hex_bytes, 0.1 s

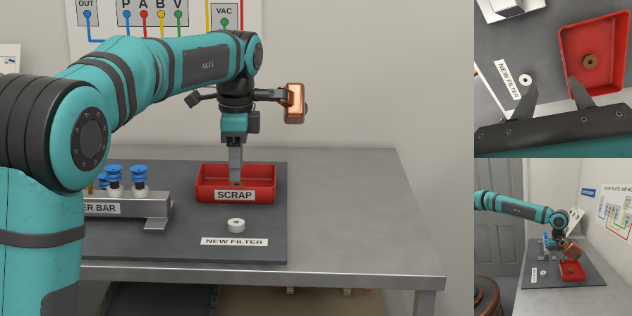R -7 515 1202, 0 100 0, 7 0 100, 55. Camera 616, 0 38 93, 100 1 0

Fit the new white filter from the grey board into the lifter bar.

7F172685C8008008007FD
